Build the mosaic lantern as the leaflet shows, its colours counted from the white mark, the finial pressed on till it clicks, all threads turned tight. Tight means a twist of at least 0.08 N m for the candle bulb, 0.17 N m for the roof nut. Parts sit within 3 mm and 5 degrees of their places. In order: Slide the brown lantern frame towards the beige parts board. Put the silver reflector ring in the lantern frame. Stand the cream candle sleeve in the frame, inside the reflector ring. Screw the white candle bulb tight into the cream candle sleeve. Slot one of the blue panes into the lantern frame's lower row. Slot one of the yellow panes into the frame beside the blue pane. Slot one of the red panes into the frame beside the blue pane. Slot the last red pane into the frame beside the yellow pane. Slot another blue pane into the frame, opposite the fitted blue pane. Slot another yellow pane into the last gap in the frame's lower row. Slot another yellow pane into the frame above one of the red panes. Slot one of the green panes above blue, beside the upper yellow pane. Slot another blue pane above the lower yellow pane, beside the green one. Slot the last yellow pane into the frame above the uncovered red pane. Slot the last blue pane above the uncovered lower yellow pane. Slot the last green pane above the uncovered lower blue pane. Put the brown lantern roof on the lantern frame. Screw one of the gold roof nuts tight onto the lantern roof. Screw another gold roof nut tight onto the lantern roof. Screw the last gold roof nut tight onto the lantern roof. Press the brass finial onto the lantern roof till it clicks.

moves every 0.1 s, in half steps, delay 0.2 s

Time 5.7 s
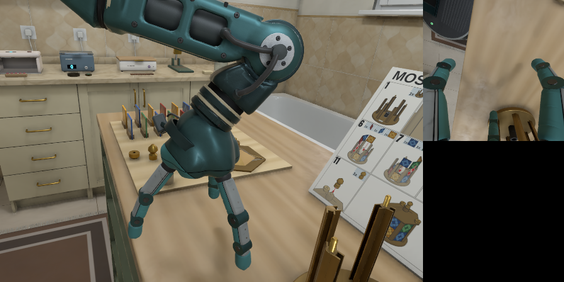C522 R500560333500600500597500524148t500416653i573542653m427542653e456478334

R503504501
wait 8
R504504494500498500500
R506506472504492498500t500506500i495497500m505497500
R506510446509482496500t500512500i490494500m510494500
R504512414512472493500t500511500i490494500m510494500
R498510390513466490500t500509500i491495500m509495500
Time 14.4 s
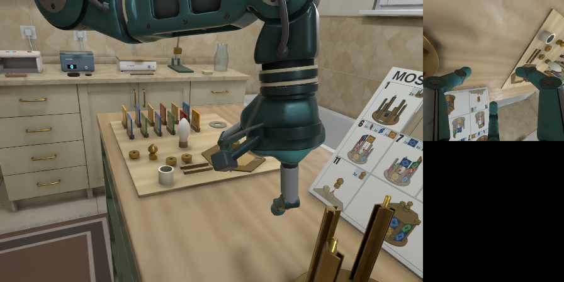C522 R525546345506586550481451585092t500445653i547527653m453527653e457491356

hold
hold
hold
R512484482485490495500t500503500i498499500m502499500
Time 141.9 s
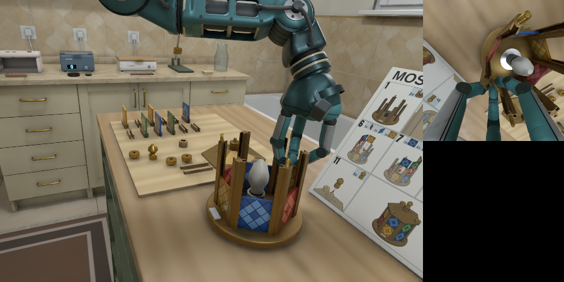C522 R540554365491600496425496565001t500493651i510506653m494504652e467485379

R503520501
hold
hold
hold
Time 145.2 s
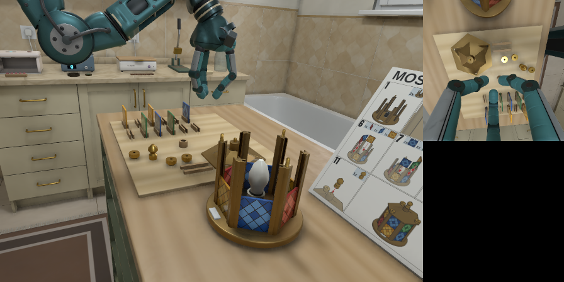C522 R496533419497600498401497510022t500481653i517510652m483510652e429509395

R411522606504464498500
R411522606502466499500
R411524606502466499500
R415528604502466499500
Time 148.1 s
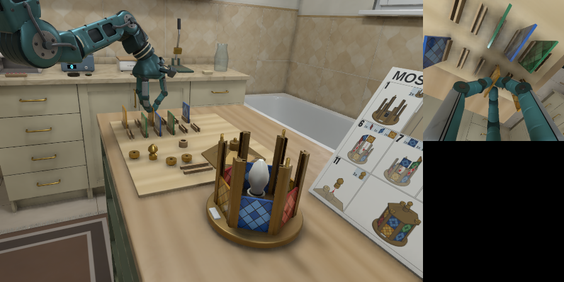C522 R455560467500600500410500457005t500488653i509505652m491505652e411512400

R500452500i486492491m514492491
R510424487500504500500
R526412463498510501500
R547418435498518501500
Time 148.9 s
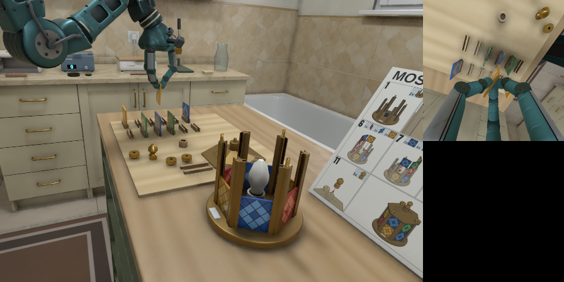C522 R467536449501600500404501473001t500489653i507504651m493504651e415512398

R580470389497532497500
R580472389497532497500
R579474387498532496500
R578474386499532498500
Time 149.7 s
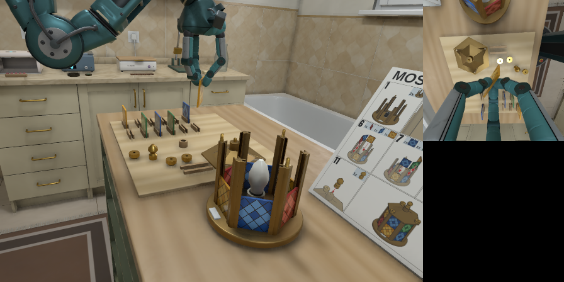C522 R500523403503600498402503518001t500488653i507504651m493504651e432509390

R582476384498532496500
R582476384498534496500
R582478384498534496500
R580482385498532496500
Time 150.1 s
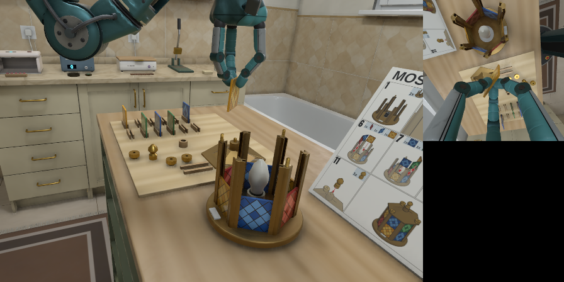C522 R516518379504600497409504541001t500488653i507504651m493504651e446503383

R579488387498532496500
R568508403498528496500
R554536426498522496500
R533552454498514496500
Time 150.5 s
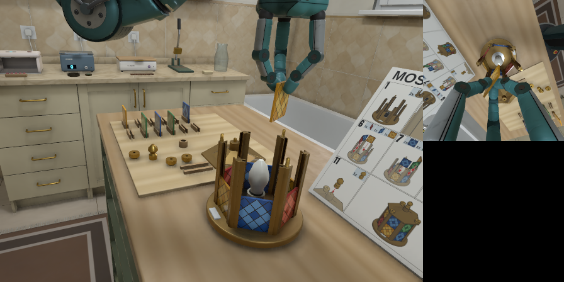C522 R532515356504600496420505560001t500488653i507504651m493504651e458493374

R515552483
R504540498
R500524504
R501512502
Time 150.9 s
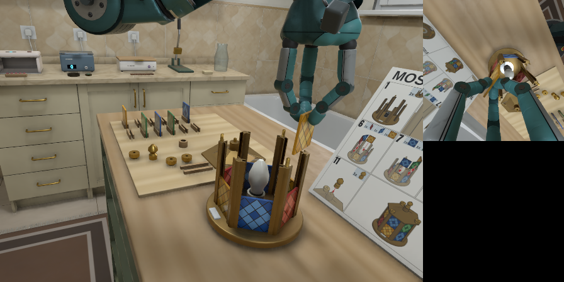C522 R536525350505600496424506565001t500488653i507504651m494504651e459493372

hold
hold
hold
hold
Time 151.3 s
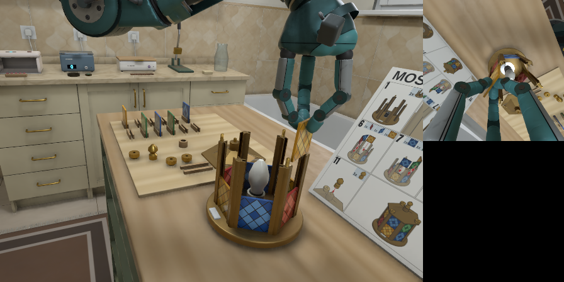C522 R536526350505600495424507565001t500488653i507504651m494504651e458494372

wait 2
R496504502
R494506502
R495510504501498497500
R499512503
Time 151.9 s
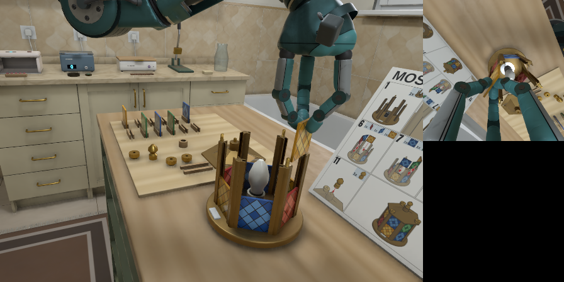C522 R536526351505600495424507565001t500488653i507504651m494504651e457494372

R500514500500500500500
R500516500
R500512500
hold
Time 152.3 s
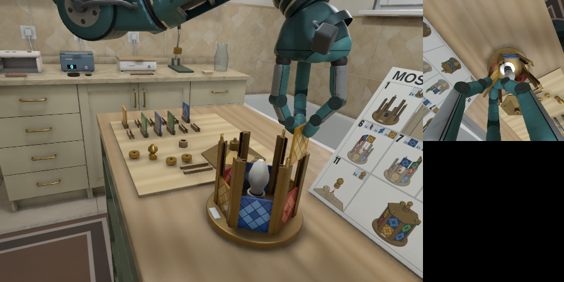C522 R535529351506600496424507564001t500488653i507504651m494504651e456495373

hold
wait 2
R500528500
R500554500
R498564501
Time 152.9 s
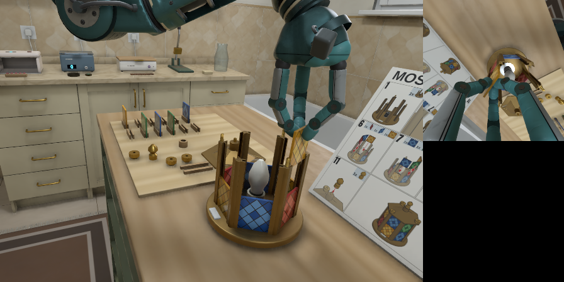C522 R535529351506600496424508564001t500488653i507504651m494504651e456495373

R500554500
R500542500
R500528500
hold
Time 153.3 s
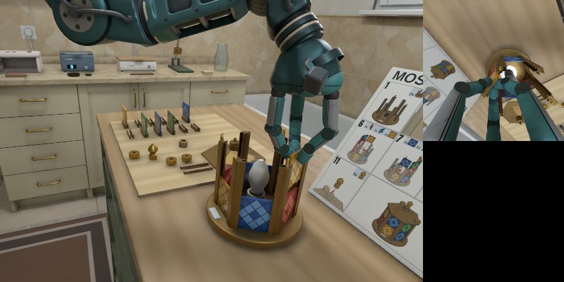C522 R535541351506600496424507564001t500488653i506504651m494504651e454497373

hold
hold
hold
Rt500507496i494496496m506496496
Rt500501500i499500500m501500500
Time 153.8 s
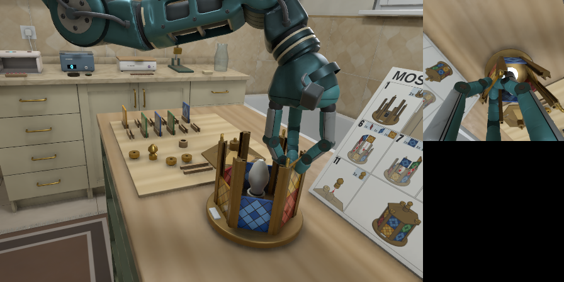C522 R535543351506600496424507564002t500488653i507504651m493504651e453497373

Rt500499500i501500500m499500500
Rt500499500i501501500m498501500
Rt500498499i502501499
Rt500498499i503502500m497502500
Rt500494499i508505501m492504501
hold
Rt500497500
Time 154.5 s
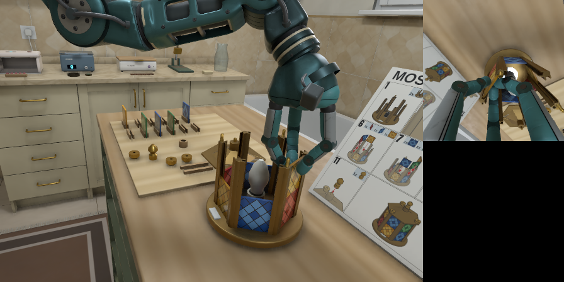C522 R535543351506600496424507564008t500484653i509505651m491505651e453497373

hold
R500486500t500501500
R502458499
R495436509500496500500
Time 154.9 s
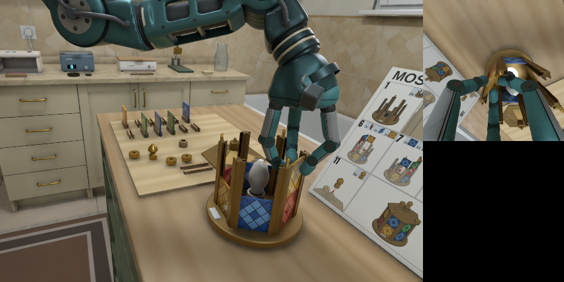C522 R535543351506600496424507564021t500480653i516509652m484509652e453497373

R478430526500490500500
R456446551499482503500
R435472574500474504500
R421496593500468504500
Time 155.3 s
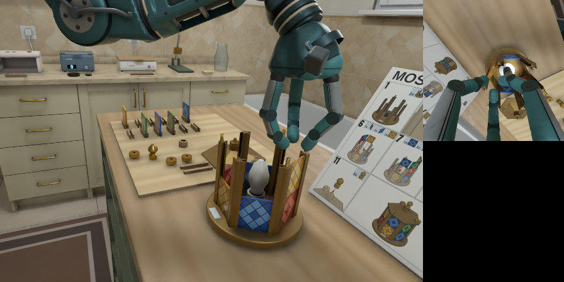C522 R532530354507600496421508561021t500481653i516509652m484509652e452499375

R414512600500466504500
R413518603500464504500
R410522602500462506500
R410522602502462506500
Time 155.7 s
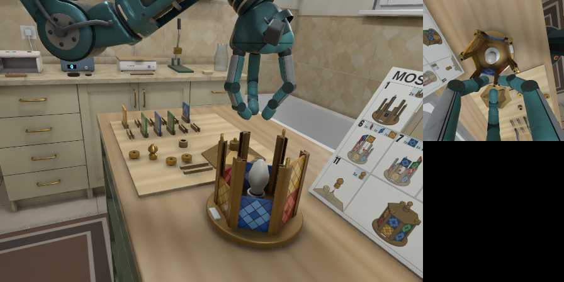C522 R516529373505600496409507542021t500481653i516509652m484509652e438507381

R411522604502462504500
R411524604502464504500
R413524603502464504500
R414524600502464506500
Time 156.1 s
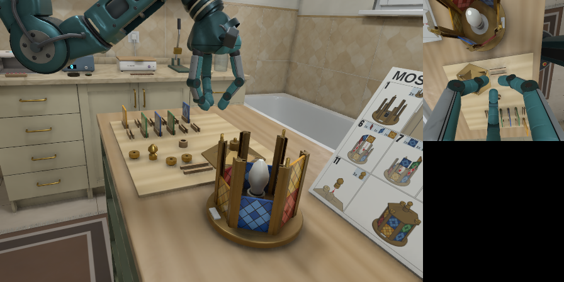C522 R498532394504600497401505516021t500481653i516509652m484509652e422513385

R414524600502464506500
R414524600502464504500
R416524600502464504500
R417526597502466504500
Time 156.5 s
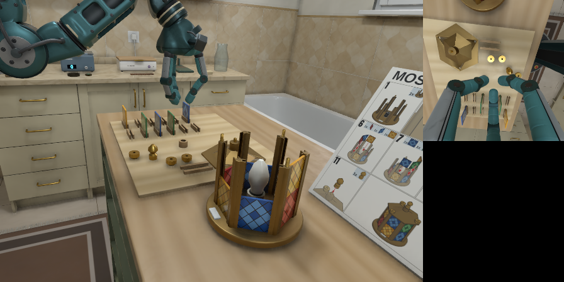C522 R480536414502600498400502491021t500481653i516509652m484509652e411515386

R418532594503466503500
R424546588503468503500
R436564576503472503500
R457574552502482504500
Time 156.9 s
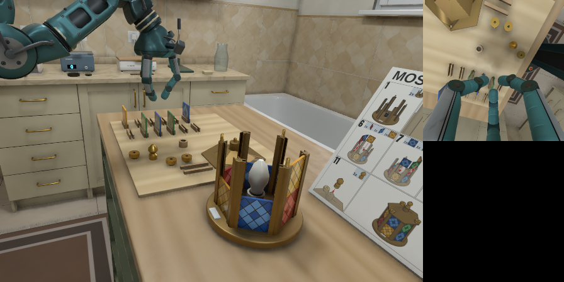C522 R464541434502600499406501467021t500481653i516509652m484509652e406515385

R478576526
R494566507503498501500
R500546500
R500526500
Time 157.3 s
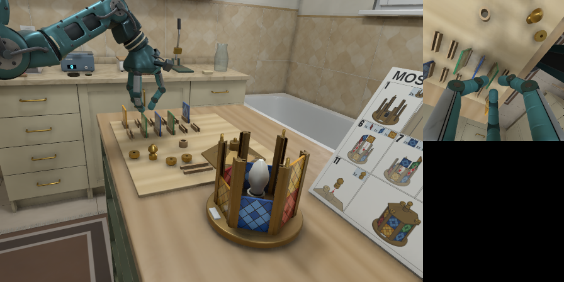C522 R456555443500600499410499457021t500481653i516509652m484509652e404515383

hold
hold
R500502500
hold
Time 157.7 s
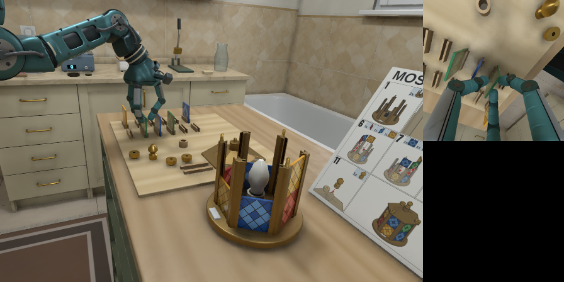C522 R456560443500600500410500457021t500481653i516509652m484509652e403515382

hold
Rt500505500i497498501m503498501
hold
Rt500505500i496498500m504498500
Rt500505500i495497500m505497500
Rt500505500i495497500m505497500
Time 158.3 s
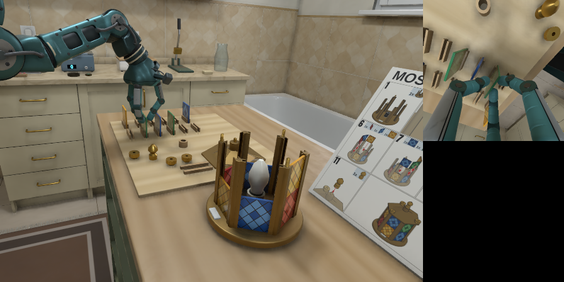C522 R456560443500600500410500457015t500485653i514508653m486508653e403515382

Rt500505500i495497500m505497500
Rt500500499i494497499m501500499
Rt500500499i494496499
Rt500506497i494497497m506497497
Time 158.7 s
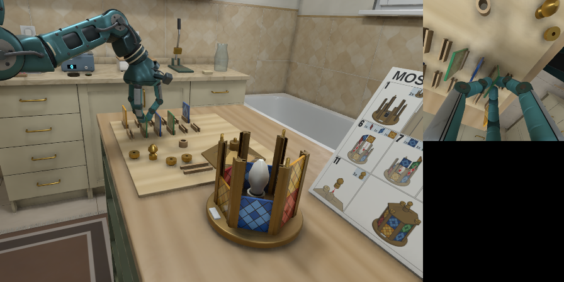C522 R456559443500600500410500457007t500488654i510506654m490506654e403515382

Rt500513495i491494494m512493494
Rt500517492i486492489m517490490
Rt500517491i485491489
R500486500t500516492i485491489m515491490
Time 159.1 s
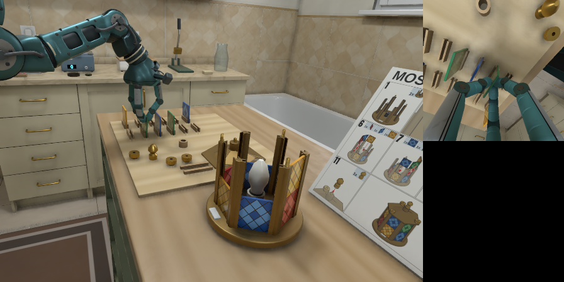C522 R456560443500600500410500457002t500488653i507504653m493504652e403515382

R500454500
R510426487500508500500
R526412463497522499500
R545420436497538499500
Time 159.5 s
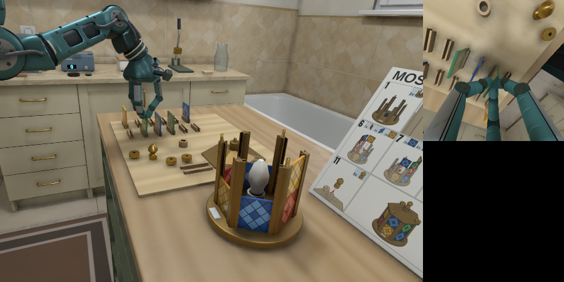C522 R456553443500600500410500457001t500488653i506504652m494504651e404515383

R562440414497554499500
R571458399496562500500
R575466393496564500500
R575470393495566498500
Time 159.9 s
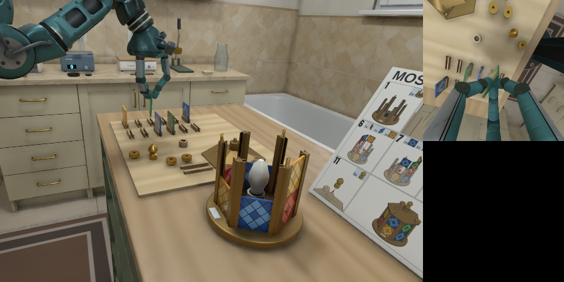C522 R466538428501600499401501486001t500488653i506504652m494504651e408515386

R577470393495568498500
R577470393496568495500
R578472390496566495500
R578472390496566495500
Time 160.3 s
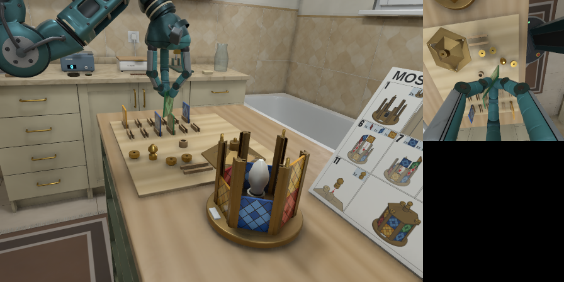C522 R481531407501600497405501532001t500488653i506504652m494504651e418513388

R578472390496568495500
R577472388496570495500
R577472388496568495500
R578472390496568495500
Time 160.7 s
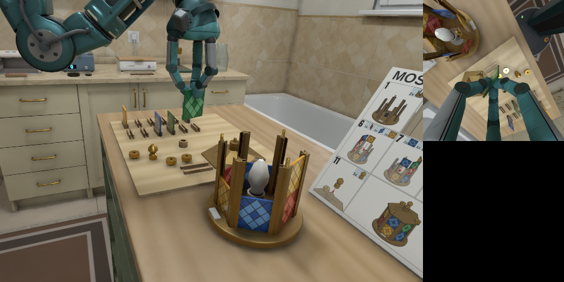C522 R497525384502600495430505572001t500488653i506504652m494504651e434508387

R578474390496568495500
R575476393495568493500
R568482398496568495500
R555496417498564496500
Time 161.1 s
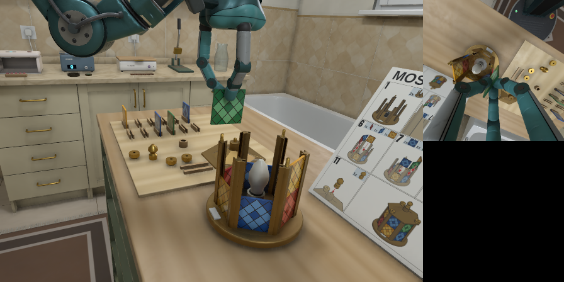C522 R512519362501600493472507596001t500488653i506504652m494504651e453498380

R535518442502556499500
R516536470503540501500
R504542490502520499500
R499536498
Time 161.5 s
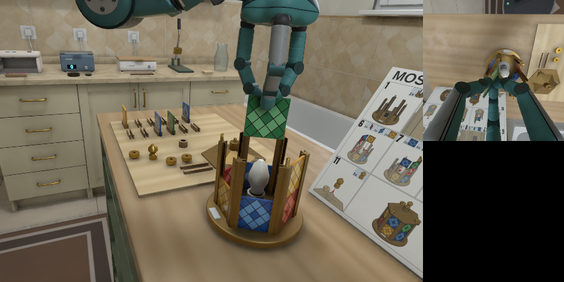C522 R522520346499600493514507599001t500488653i506504652m494504651e464488373

R498524501
R500512500
hold
hold
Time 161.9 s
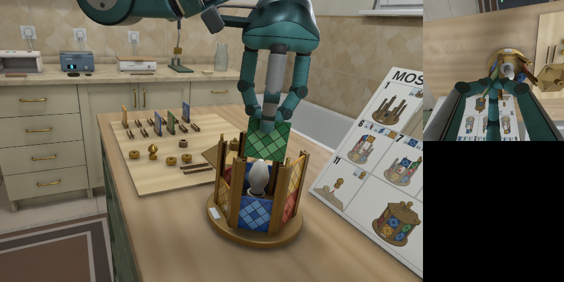C522 R522525346499600494519506598001t500488653i506504652m494504651e463489373

hold
hold
hold
hold
R499504503497498499500
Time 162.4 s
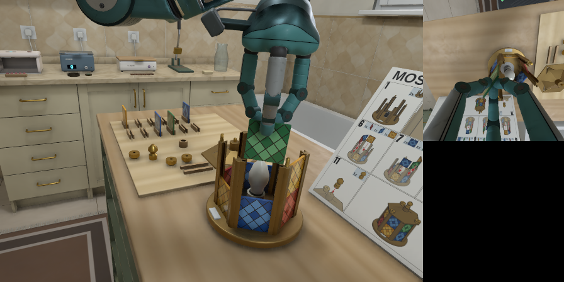C522 R522526346499600493519507598001t500488653i506504652m494504651e463489373

R498506505497498497500
R498508505
R499512503
R501514502
R500516500
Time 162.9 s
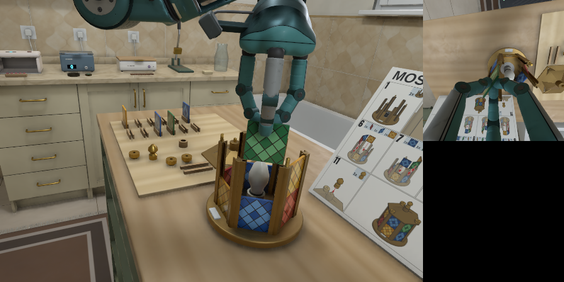C522 R521527346501600492518508598001t500488653i506504652m494504651e461491374

R500512500
hold
hold
R500502500
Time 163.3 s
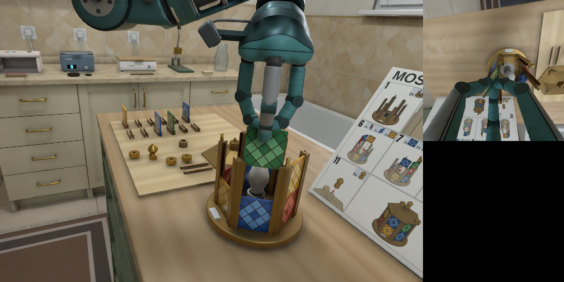C522 R522529347501600492518508598001t500488653i506504652m494504651e461491374

R500506500
R500528500
R500552500
R500562500
R500556500
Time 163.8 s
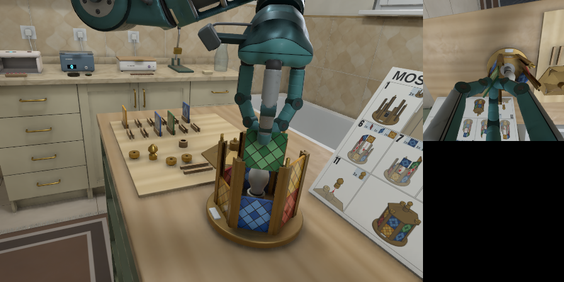C522 R522532347501600492518508598001t500488653i506504652m494504651e460492374

R500540500
R500526500
hold
R500506500
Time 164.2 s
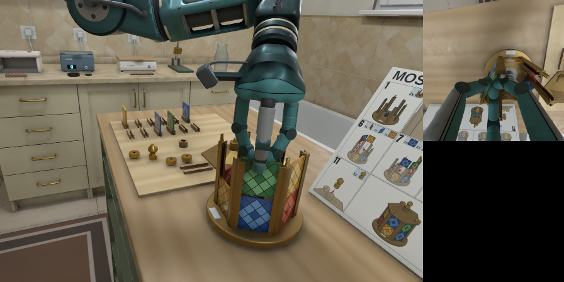C522 R521542347501600492518508598001t500488653i506504652m494504651e459493374

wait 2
Rt500514493i487493492m513493492
Rt500506496i496498496m504498496
Rt500496498i506504500m494504500
Rt500493499i510506501m490506501
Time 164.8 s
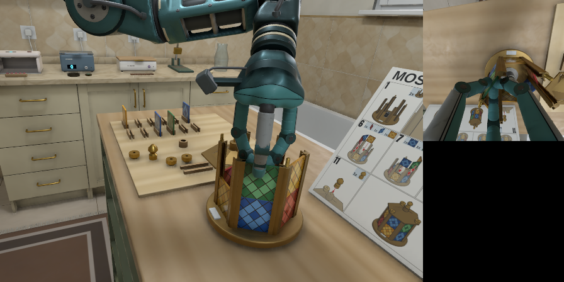C522 R521543347501600492518508598001t500488653i506504652m494504651e459493374

Rt500493500i511506502m489506502
hold
Ri503502500m497502501
Rt500501500i500500499
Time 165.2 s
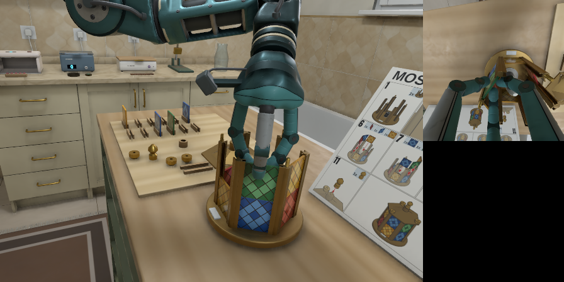C522 R521543347501600492518508598020t500481652i516509652m484509652e459493374

R502484499t500501500i499499500m501499500
R502454499
R497434514500496500500
R487434538500486500500
